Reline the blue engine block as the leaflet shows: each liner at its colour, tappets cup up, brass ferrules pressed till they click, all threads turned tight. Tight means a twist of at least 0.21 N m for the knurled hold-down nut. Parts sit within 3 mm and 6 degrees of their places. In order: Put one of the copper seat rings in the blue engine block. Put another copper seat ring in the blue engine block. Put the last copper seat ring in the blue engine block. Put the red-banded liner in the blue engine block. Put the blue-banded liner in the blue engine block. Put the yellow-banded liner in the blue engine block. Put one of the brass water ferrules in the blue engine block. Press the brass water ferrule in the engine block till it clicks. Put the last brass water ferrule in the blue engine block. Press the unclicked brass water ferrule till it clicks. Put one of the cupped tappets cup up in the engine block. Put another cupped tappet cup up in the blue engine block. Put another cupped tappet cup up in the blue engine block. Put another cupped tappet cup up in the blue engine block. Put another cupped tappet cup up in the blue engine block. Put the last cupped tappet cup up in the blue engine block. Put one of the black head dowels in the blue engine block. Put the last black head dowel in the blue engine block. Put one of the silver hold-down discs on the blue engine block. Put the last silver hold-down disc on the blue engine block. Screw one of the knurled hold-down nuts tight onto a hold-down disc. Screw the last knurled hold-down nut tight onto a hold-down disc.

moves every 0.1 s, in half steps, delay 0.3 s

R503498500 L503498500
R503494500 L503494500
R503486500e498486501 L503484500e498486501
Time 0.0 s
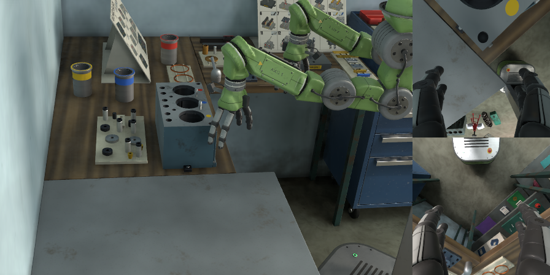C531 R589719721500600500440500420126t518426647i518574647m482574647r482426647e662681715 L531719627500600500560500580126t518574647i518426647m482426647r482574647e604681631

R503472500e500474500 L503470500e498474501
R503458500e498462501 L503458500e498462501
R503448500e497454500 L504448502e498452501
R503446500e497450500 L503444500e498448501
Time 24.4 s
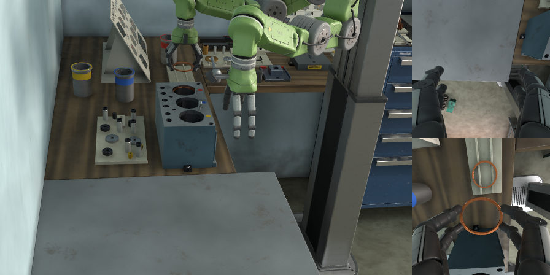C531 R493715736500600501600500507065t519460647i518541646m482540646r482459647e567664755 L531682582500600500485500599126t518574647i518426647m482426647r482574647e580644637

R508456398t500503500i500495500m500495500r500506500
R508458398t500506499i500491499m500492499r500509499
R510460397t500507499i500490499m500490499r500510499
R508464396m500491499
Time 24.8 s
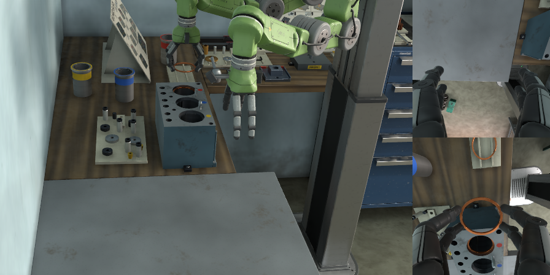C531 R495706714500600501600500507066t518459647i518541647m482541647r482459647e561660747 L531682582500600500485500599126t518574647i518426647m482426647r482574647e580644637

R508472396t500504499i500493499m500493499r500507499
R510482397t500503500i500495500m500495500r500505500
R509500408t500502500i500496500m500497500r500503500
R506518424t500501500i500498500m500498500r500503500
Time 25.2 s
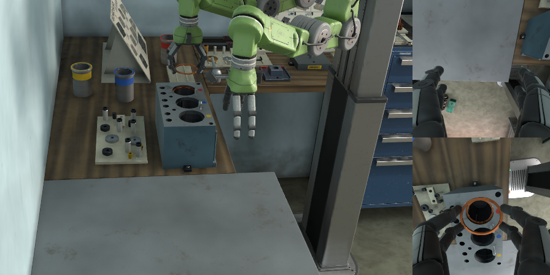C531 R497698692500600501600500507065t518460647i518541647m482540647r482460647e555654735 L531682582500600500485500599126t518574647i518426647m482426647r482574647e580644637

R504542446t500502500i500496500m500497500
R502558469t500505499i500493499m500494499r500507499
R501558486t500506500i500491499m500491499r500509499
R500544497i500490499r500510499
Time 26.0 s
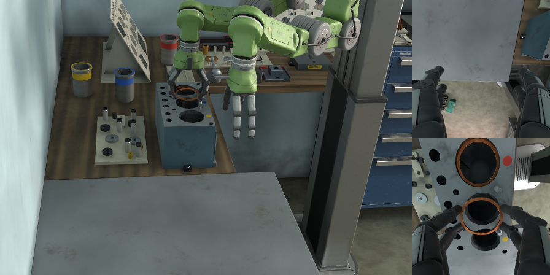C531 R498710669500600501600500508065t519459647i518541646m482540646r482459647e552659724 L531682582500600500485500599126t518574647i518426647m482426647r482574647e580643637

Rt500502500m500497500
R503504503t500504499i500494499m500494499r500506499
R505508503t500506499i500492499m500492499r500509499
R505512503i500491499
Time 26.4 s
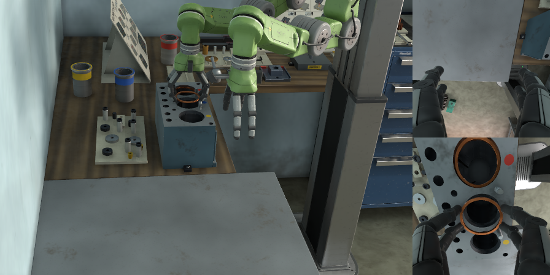C531 R498711669500600500600500507066t519459647i518541647m482541647r482459647e552659724 L531682582500600500485500599126t518574647i518426647m482426647r482574647e580643637

R503510503t499505499i500493499r500508499
R503506503t499503500i500495500m500495500r500505500
Rt499502500i500496500m500497500r500504500
Rt500501500i500498500m500498500r500503500
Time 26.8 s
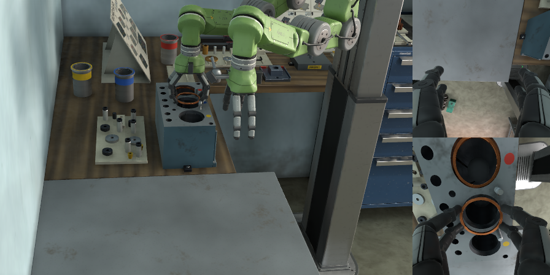C531 R499713669500600500600500508065t519460647i518541646m482540646r482459647e553660724 L531682582500600500485500599126t518574647i518426647m482426647r482574647e580643637

Rt500502500i500497500m500497500
Rt500503500i500496500r500504500
Rt500501500i500498500m500499500r500501500
Rt500499500i500501500m500501500r500499500
Rt500498500
Rt500498500i500502500m500502500r500498500
Rt500497500i500503500m500503500r500497500
Rt500495500i500506500m500506500r500494500
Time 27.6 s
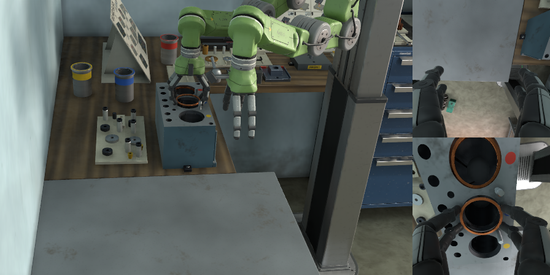C531 R499714669500600500600500507068t518458647i518542647m482542647r482458647e553661725 L531682582500600500485500599126t518574647i518426647m482426647r482574647e580643637

Ri500505500
hold
hold
hold
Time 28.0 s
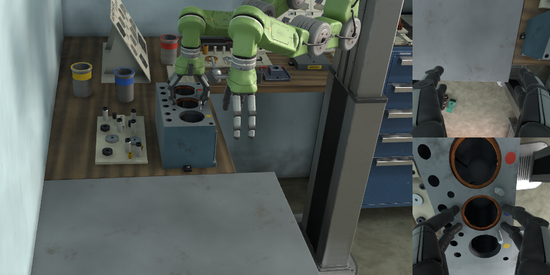C531 R499714669500600500600500507077t518453647i518547647m482546647r482453647e553660724 L531682582500600500485500599126t518574647i518426647m482426647r482574647e580643637

hold
R502484506
R505470512
R513458531
R521452556
R520458582
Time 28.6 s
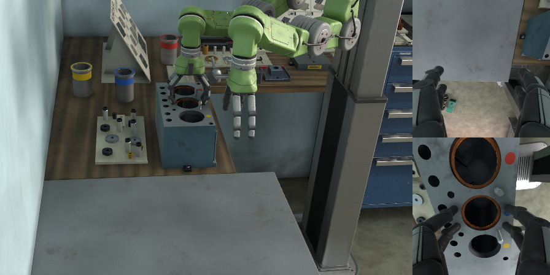C531 R499712670500600500600500507079t518452647i518548647m482548647r482452647e553660725 L531682582500600500485500599126t518574647i518426647m482426647r482574647e580643637

R517470604
R511490614502498499500
R502508616
R497524613
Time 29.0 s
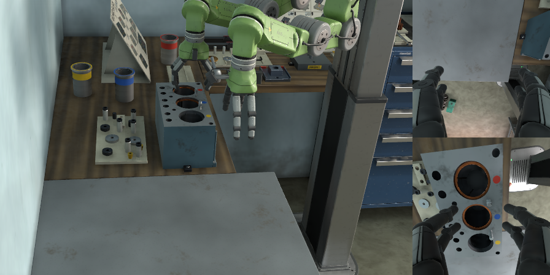C531 R502703683499600499600501507079t518452647i518548647m482548647r482452647e559660736 L531682582500600500485500599126t518574647i518426647m482426647r482574647e580643637

R491534610
R489542607502498499500
R486550604
R486556601
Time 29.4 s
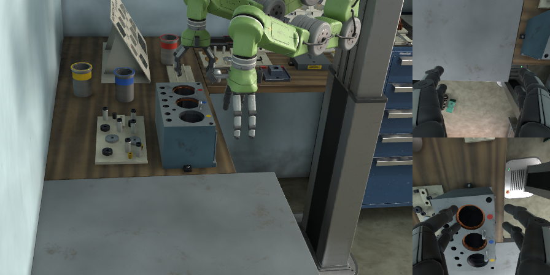C531 R502705706499600499600501508079t518452647i518548647m482548647r482452647e566663748 L531682582500600500485500599126t518574647i518426647m482426647r482574647e580643637

R486560601503498500500
R487562598
R487566593
R490570590
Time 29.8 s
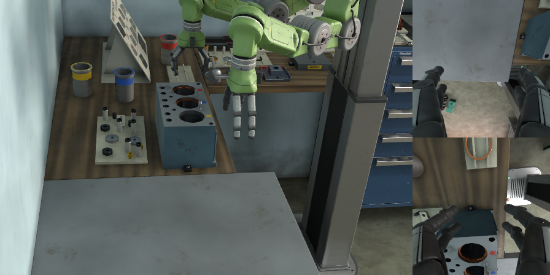C531 R498716727500600499600500509079t518452647i518548647m482548647r482452647e570669755 L531682582500600500485500599126t518574647i518426647m482426647r482574647e580643637

R492572586501498502500
R495568580
R497564571
R503550553
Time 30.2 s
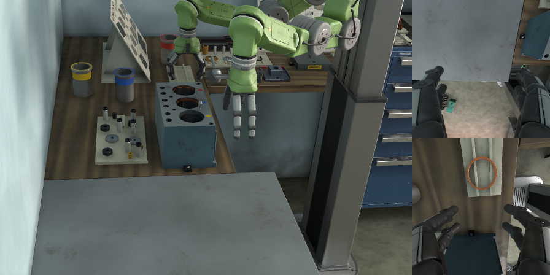C531 R495731747501600499599499510079t518452647i518548647m482548647r482452647e571674759 L531682582500600500485500599126t518574647i518426647m482426647r482574647e580644637

R504534536e502504506
R504516517e501500502
R502504506e500500500
Re500500500
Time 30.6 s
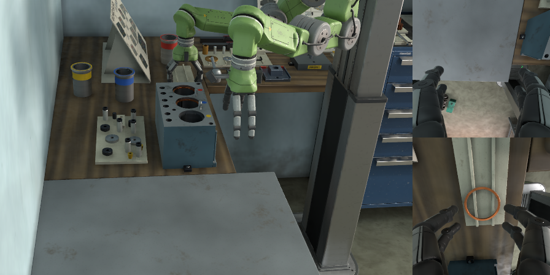C531 R495743760500600499599500511079t518452647i518548647m482548647r482452647e572676762 L531682582500600500485500599126t518574647i518426647m482426647r482574647e580643637

hold
R501500502
R500508500
R500514500500498500500
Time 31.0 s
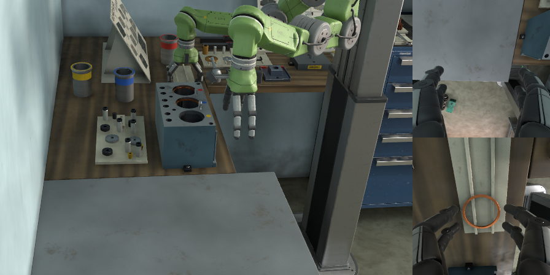C531 R495744761500600500599500511079t518452647i518548647m482548647r482452647e572676762 L531682582500600500485500599126t518574647i518426647m482426647r482574647e580643637

R501516502
R501514502
R501512502
R503512500
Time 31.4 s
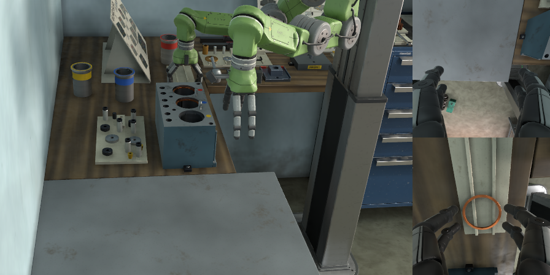C531 R495746761500600500599500512079t518452647i518548647m482548647r482452647e571677762 L531682582500600500485500599126t518574647i518426647m482426647r482574647e580643637

hold
hold
hold
hold
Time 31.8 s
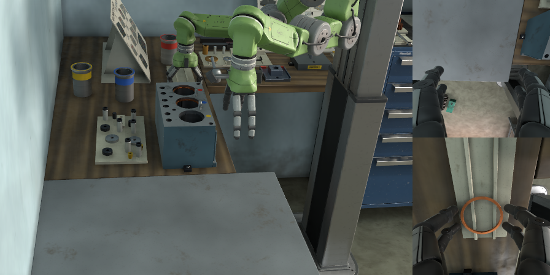C531 R495749761500600500599500512079t518452647i518548647m482548647r482452647e571678762 L531682582500600500485500599126t518574647i518426647m482426647r482574647e580643637

Rt500506500i500495500m500495500r500505500
hold
Ri500495500m500495500
Rt500503500i500495500m500496500r500505500
Rt500503500i500494500m500495500r500505500
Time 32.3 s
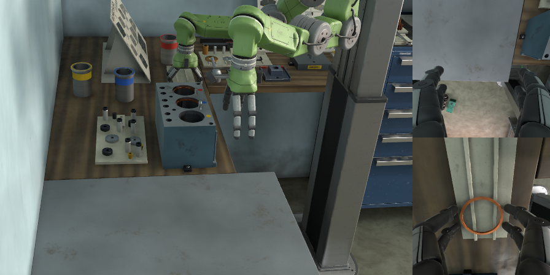C531 R494749761500600500599500512072t518456647i518545647m482545647r482455647e571678762 L531682582500600500485500599126t518574647i518426647m482426647r482574647e580643637

Rt500507499i500489499m500489499r500511499
Rt500511498i500484498m500484498r500515498
R501496502m500486498
R501484502t500509499i500486499m500488499r500512499
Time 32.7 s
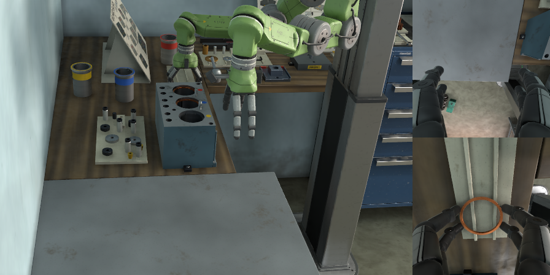C531 R495749761500600500599500512067t518458647i518542647m482540647r482460647e571678762 L531682582500600500485500599126t518574647i518426647m482426647r482574647e580643637

R500468497t500507499i500490499m500491499r500508499
R502448480t500504500i500493500m500494500r500505500
R503432461t500503500i500495500m500497500r500502500
R505424438t500502500i500496500m500498500r500502500
R505424422t500505500i500494500m500495500r500504500
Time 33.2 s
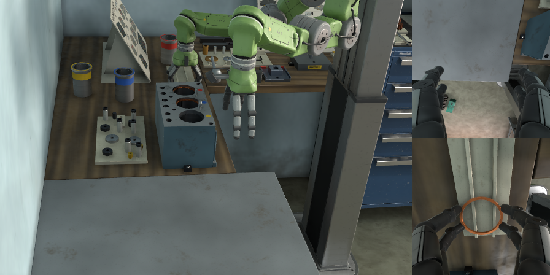C531 R494744760500600500599500512066t519459646i518541646m482540646r482460646e572676761 L531682582500600500485500599126t518574647i518426647m482426647r482574647e580643637

R505426414t500508499i500490499m500491499r500509499
R504428410t500509499i500487498m500489498r500512498
R505434407
R506436405t499507499i500490499m500491499r500508499
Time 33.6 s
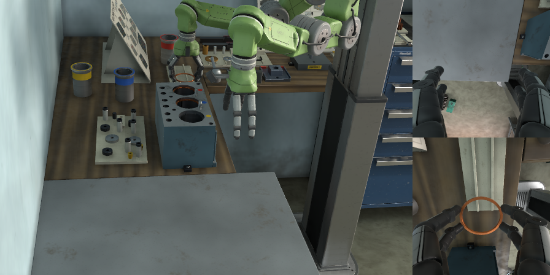C531 R495729746499600500599501512067t519458646i518542647m482540647r482459647e571672758 L531682582500600500485500599126t518574647i518426647m482426647r482574647e580643637

R506440405t499505500i500493500m500494500r500505500
R508442404t499504500i500495500m500496500r500503500
R508444401t500503500i500496500m500497500r500503500
R506446400t500505500i500494500m500495500r500505500
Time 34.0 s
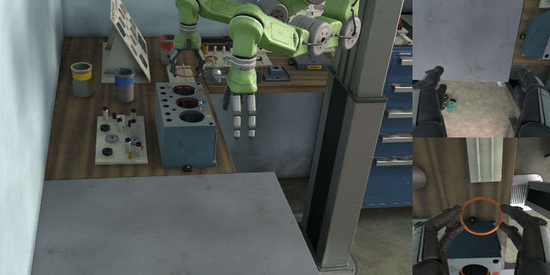C531 R496715726499600501599501512066t519459646i518541646m482540646r482460646e567667753 L531682582500600500485500599126t518574647i518426647m482426647r482574647e580643637

R506450400t500507499i500491499m500492499r500508499
R508454398t500508499i500489499m500490499r500509499
R508458396
R508460396t500506499i500490499m500492499r500507499
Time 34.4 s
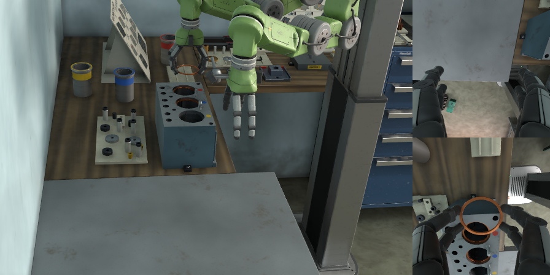C531 R497704705500600501599500512067t518458647i518542647m482540647r482460647e560660743 L531682582500600500485500599126t518574647i518426647m482426647r482574647e580643637

R510468394t500505500i500492500m500494500r500505500
R508474393t500504500i500494500m500495500r500504500
R508486393t500503500m500496500r500503500e473472428
R508498393t500505500m500495500r500504500e480472430
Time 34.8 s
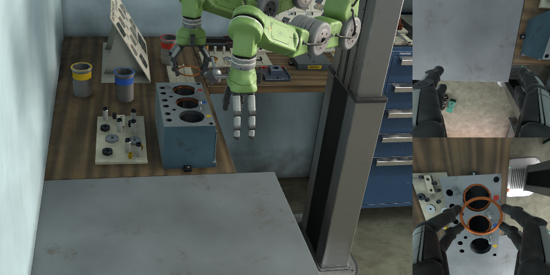C531 R499695683500600501599500512066t519459646i518541647m482540646r482460646e554653729 L531682582500600500485500599126t518574647i518426647m482426647r482574647e580643637

R508520404t499507499i500491499m500493499r500507499
R506538418i500490499m500491499r500509499
R506558442
R504570465m500492500r500507500
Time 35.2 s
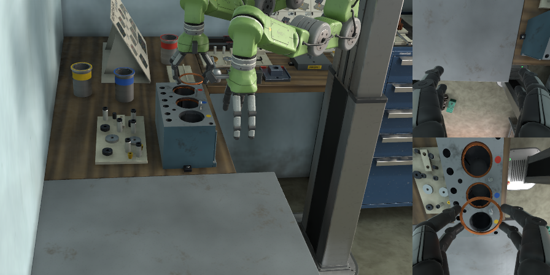C531 R501694659500600501599499512067t519458647i518542647m482540647r482460647e550648714 L531682582500600500485500599126t518574647i518426647m482426647r482574647e580644637

R503564485t500505500i500492499m500494500r500506500
R500548497i500493499r500505500
R500526503t500504500m500495499r500504500
Rt500506499m500494499r500505499
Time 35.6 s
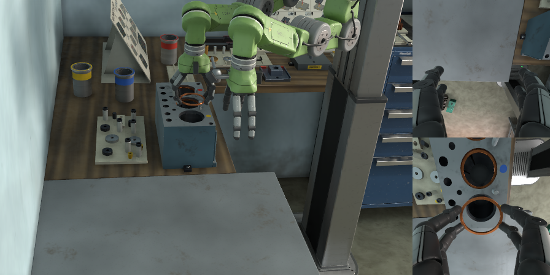C531 R502706647501600502599499512067t518459646i518541647m482540647r482460647e549650708 L531682581500600500485500599126t518574647i518426647m482426647r482574647e580644637

Rt500507499i500492499m500493499r500507499
Ri500491499m500492499r500508499
R503500503m500493499r500507499
R503504503t500505500i500492500r500506500
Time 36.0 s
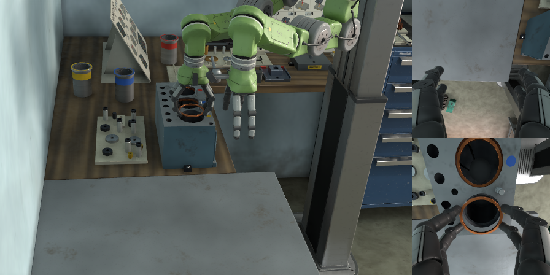C531 R502711647500600500599500512067t518458647i518541646m482540647r482460647e549652709 L531682582500600500485500599126t518574647i518426647m482426647r482574647e580644637

R505508503i500493500m500495500r500505500
R505510503t500504500i500494500r500504500
R503510503t500505500r500505500
R503506503t500506499i500492499m500493499r500507499
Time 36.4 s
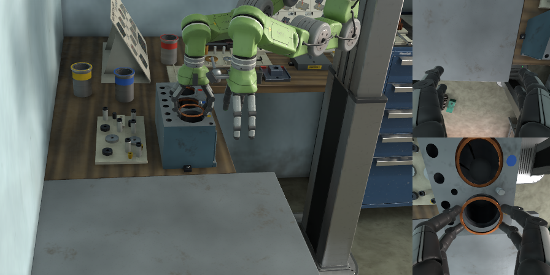C531 R502712647500600500599500512067t519458646i518541647m482540646r482460647e549653709 L531682582500600500485500599126t518574647i518426647m482426647r482574647e580644637

Rt500507499i500490499m500492499r500508499
R503498503
Ri501491499r501507499
Rt499505500i501492500m501494500r501505500
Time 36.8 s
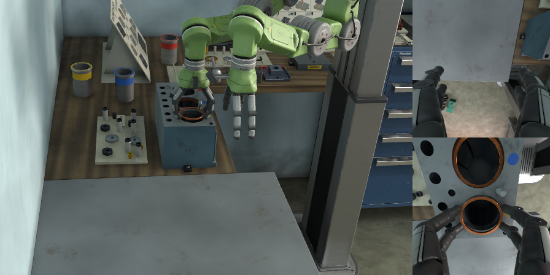C531 R502714647500600500599500512067t519459647i518541647m482540647r482460647e549653709 L531682582500600500485500599126t518574647i518426647m482426647r482574647e580644637

Rt499504500i501493500m501495500r501504500
Ri501494500m501496500
R504498505t500505499i501493499m501495499
Rt500507499i501490499m501492499r501508499
Rt500508499i501489498m501491499r501509499
Ri501490499m501491499r501509499
Rt500507500i501491499m501492500r501507500
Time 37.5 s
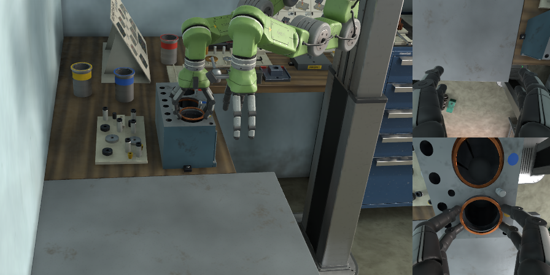C531 R502714647500600500599500512067t518458646i518541647m482540647r482460647e549654709 L531682582500600500485500599126t518574647i518426647m482426647r482574647e580644637

Rt500505500i501493500m501494500r501506500
R500496503i501494500m501495500r501505500
hold
R501498502t500506499i501492499m501494499r501506499
Rt500507499i501491499m501493499r501507499
Rm501492499r501508499
Rt500506500i501491499m501493499r501507499
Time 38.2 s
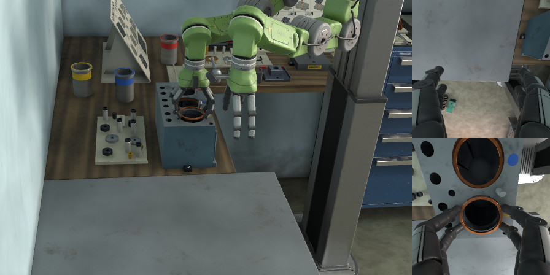C531 R502714647500600500599500512067t519458647i518542647m482540647r482460647e549653709 L531682582500600500485500599126t518574647i518426647m482426647r482574647e580644637

Rt500503500i500496500m500496500r500503500
Rt500499500i500500501m500500501r500499500
Ri500501500m500501500
Rt500498500i500502500m500502500r500498500
Rt500498500m500502500r500498500
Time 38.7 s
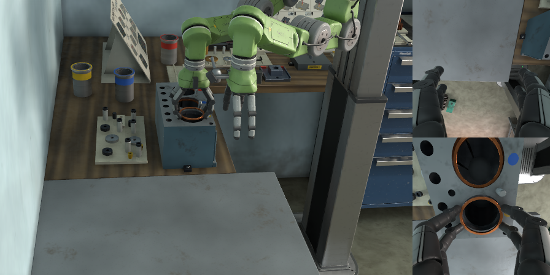C531 R502714647500600500599500512068t519458647i518542647m482541647r482459647e549653709 L531682582500600500485500599126t518574647i518426647m482426647r482574647e580644637

Rt500497500i500503500m500503500r500497500
Rt500495500i500505500m500506500r500494500
Rt500496500i500504500
hold
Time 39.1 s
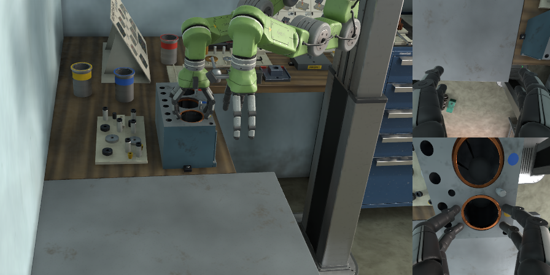C531 R502714647500600500599500512072t519456647i518544647m482543647r482457647e549653709 L531682582500600500485500599126t518574647i518426647m482426647r482574647e580644637

hold
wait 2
R501484504t500497500i500503500m500503500r500497500
R502466506
R503448516r500497500
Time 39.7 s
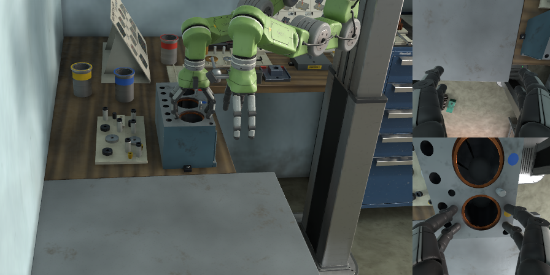C531 R502714647500600500599500512080t519452647i518548647m482548647r482452647e549653709 L531682582500600500485500599126t518574647i518426647m482426647r482574647e580644637

R503440531
R503446556500498500500
R501462578
R499480598502498499500
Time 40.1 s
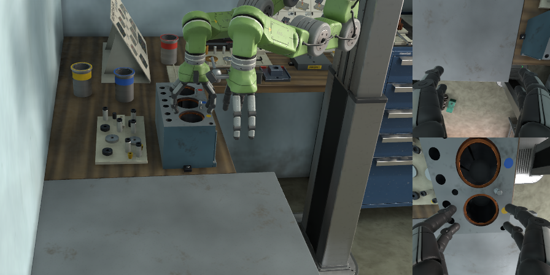C531 R502706649500600500599500512085t519449647i518550647m482550647r482450647e550652711 L531682582500600500485500599126t518574647i518426647m482426647r482574647e580644637

R495494612502498499500
R494504616
R492510614502498499500
R491514613
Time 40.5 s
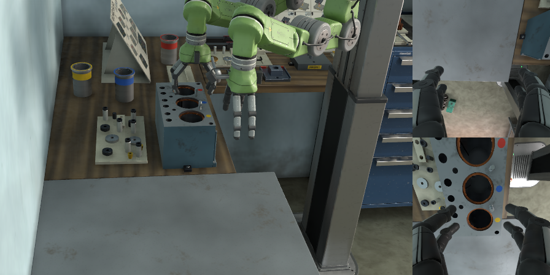C531 R502699666499600499599501513085t519449647i518550647m482550647r482449647e553656724 L531682582500600500485500599126t518574647i518426647m482426647r482574647e580644637

R490518614503498497500
R490518614504496499500
R487518614
R487518614
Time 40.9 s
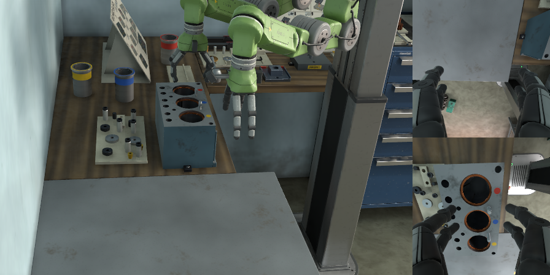C531 R499701689499600498599501515085t519449647i518550647m482550647r482449647e558660738 L531682582500600500485500599126t518574647i518426647m482426647r482574647e580644637

R485518615502498499500
R485516615
R484516614502498499500
R484516611501498502500
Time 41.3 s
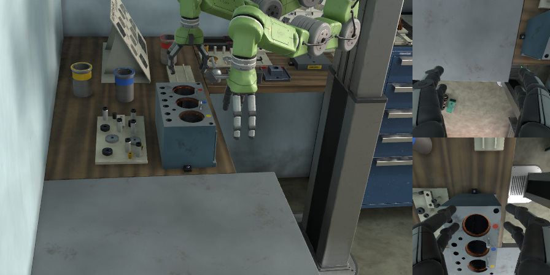C531 R496705712500600499599500516085t519449647i518550647m482550647r482449647e563663749 L531682582500600500485500599126t518574647i518426647m482426647r482574647e580644637

R485516612501496502500
R485516612
R483514612503498500500
R483514612
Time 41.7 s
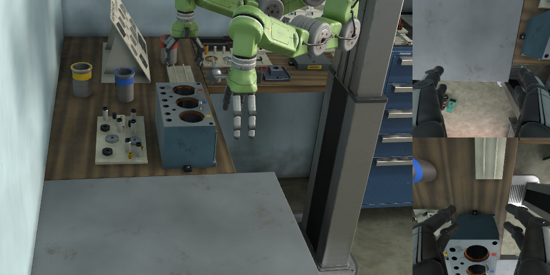C531 R492709736500600499598500518085t519449647i518550647m482550647r482449647e565664756 L531682582500600500485500599126t518574647i518426647m482426647r482574647e580644637

R484512614503498500500e486492527
R483512612e482490528
R484510611501498502500
R484510611
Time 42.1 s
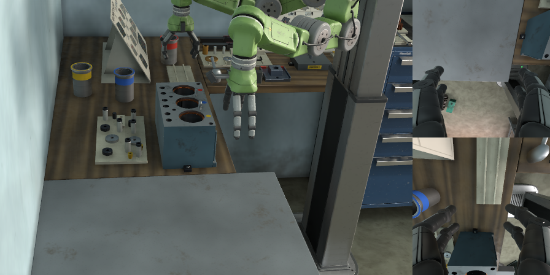C531 R488712759500600499598500520085t519449647i518550647m482550647r482449647e563664762 L531682582500600500485500599126t518574647i518426647m482426647r482574647e580644637

R484510611501498502500
R483510612
R483510612501498502500
R484508611503498500500
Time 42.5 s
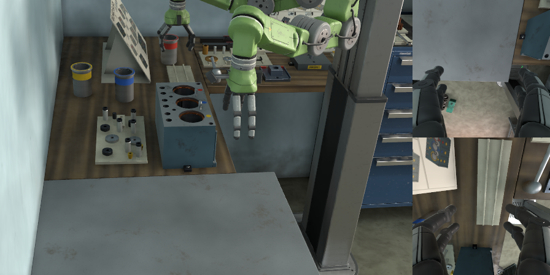C531 R484714782500600499598500521085t519449647i518550647m482550647r482449647e558662769 L531682582500600500485500599126t518574647i518426647m482426647r482574647e580643637

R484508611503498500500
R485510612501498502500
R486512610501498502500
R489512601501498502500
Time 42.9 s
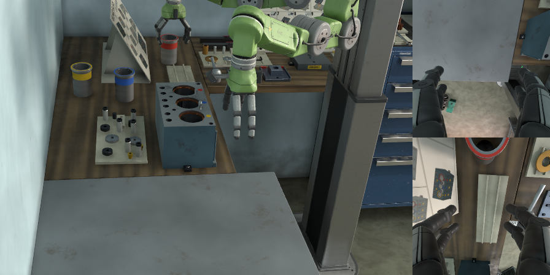C531 R480716806500600499597500523085t519449647i518550647m482550647r482449647e550660779 L531682582500600500485500599126t518574647i518426647m482426647r482574647e580643637

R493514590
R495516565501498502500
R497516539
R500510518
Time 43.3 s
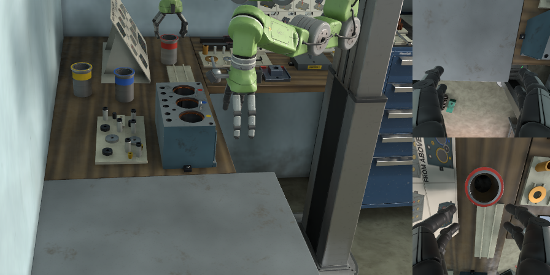C531 R477720828501600499597500524085t519449647i518550647m482550647r482449647e542656791 L531682582500600500485500599126t518574647i518426647m482426647r482574647e580643637

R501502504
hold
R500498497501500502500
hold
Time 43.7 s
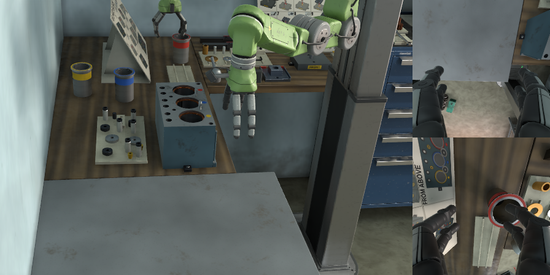C531 R476723836501600499597500525085t519449647i518550647m482550647r482449647e540655794 L531682582500600500485500599126t518574647i518426647m482426647r482574647e580643637

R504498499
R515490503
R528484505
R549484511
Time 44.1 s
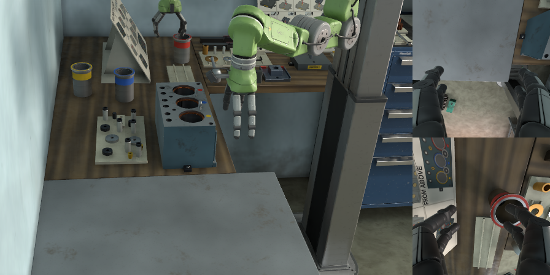C531 R476723836500600500597500525085t519449647i518550647m482550647r482449647e541655794 L531682582500600500485500599126t518574647i518426647m482426647r482574647e580643637

R564490516
R557506514
R540516510
R520514504
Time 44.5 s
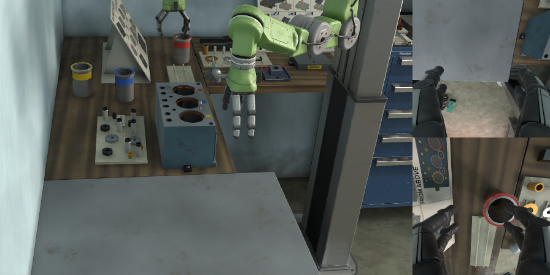C531 R483720838500600500597500525085t519449647i518550647m482550647r482449647e548657792 L531682582500600500485500599126t518574647i518426647m482426647r482574647e580643637

hold
hold
hold
hold
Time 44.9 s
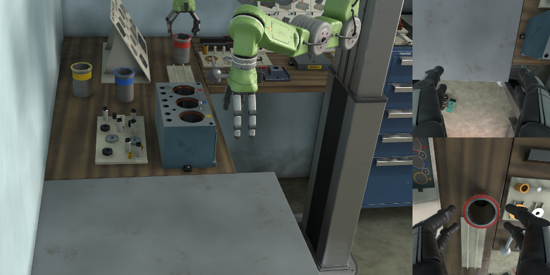C531 R490722839500600500597501525085t519449647i518550647m482550647r482449647e551659792 L531682582500600500485500599126t518574647i518426647m482426647r482574647e580643637

hold
R504498499
R503498497
hold
